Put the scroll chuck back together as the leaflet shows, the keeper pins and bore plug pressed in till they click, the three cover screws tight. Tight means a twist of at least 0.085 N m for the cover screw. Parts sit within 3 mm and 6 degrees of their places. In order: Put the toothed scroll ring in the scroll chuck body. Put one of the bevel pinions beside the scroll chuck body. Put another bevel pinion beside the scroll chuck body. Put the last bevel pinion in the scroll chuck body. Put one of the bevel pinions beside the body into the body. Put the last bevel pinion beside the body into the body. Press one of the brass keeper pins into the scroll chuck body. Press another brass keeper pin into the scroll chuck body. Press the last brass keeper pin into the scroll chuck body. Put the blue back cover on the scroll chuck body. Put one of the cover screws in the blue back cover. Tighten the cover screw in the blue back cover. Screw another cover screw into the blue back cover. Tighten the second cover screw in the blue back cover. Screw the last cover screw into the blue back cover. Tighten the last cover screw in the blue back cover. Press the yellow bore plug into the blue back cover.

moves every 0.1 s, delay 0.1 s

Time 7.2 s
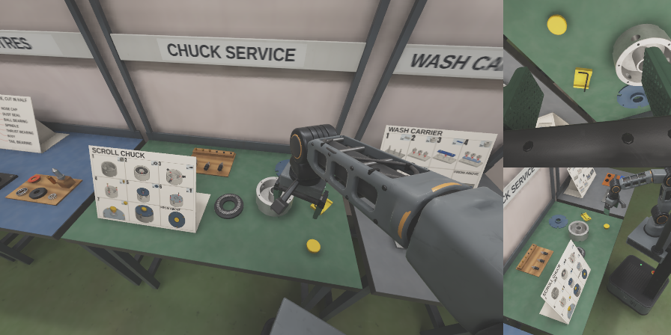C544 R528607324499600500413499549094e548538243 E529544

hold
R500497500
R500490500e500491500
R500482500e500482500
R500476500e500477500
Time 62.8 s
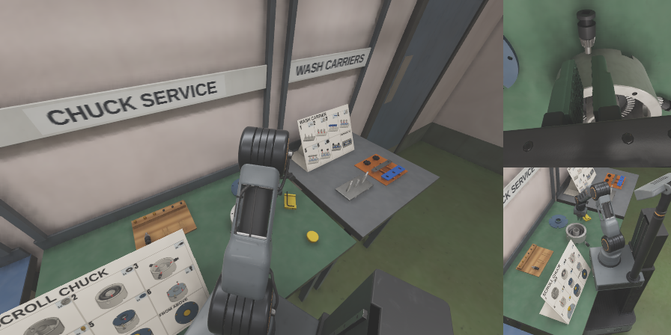C541 R516668389500600500553500415017e505558329 E441541

R441497478500522500500
R439500477500523500500
R439501477500523500500
R439500478500523500500
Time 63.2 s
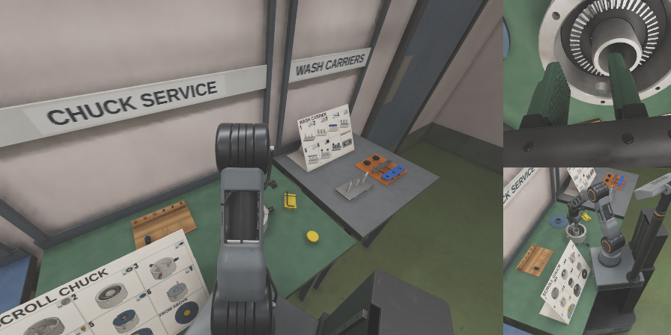C541 R493665380500600500525500403038e494553323 E441541

R439501477500523501500
R439502477500523501500
R439503477500524501500
R439506478500524500500
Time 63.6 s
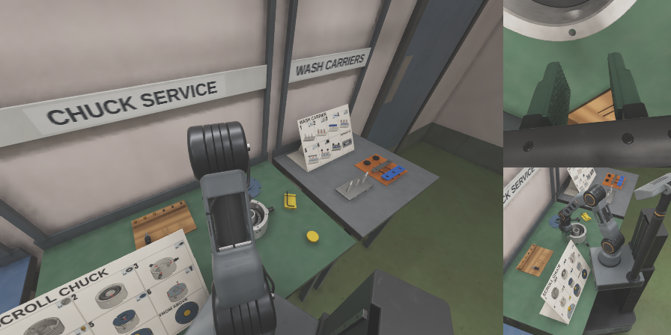C541 R471666371500600500496501400038e483551318 E441541

R439508478500523500500
R438510478500523501500
R439511477500523501500
R439512477500523501500
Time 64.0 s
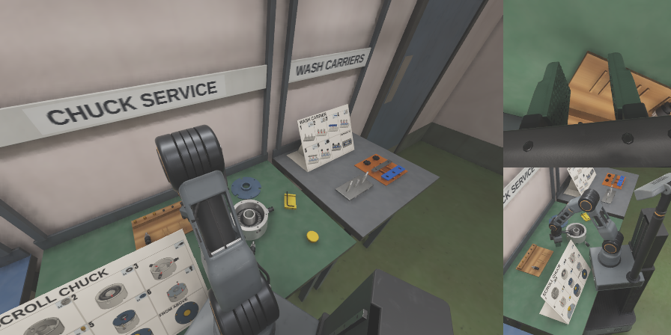C541 R443668361501600500459501409038e471552316 E441541

R439512478500523501500
R439512478500523501500
R441512478500522501500
R447511480500520501500
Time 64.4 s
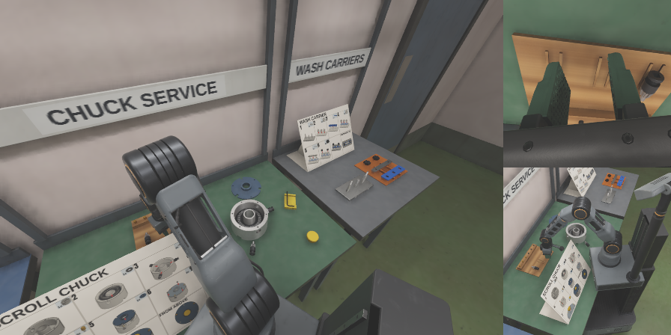C541 R418673351501600500432501427038e458558314 E441541

R455509484500517501500
R469506489500512501500
R480504493500507501500
R491502497
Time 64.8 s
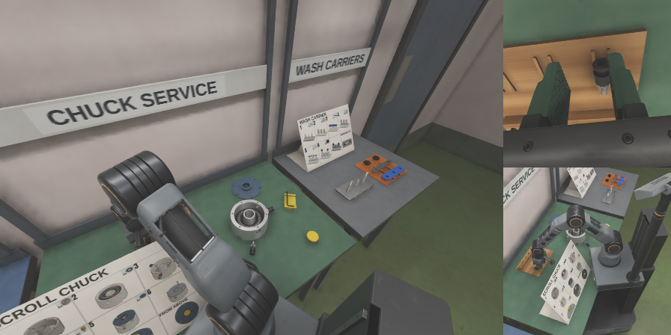C541 R400677344500600500416500446038e447565312 E441541

R497501499500501500500
hold
hold
R498505505
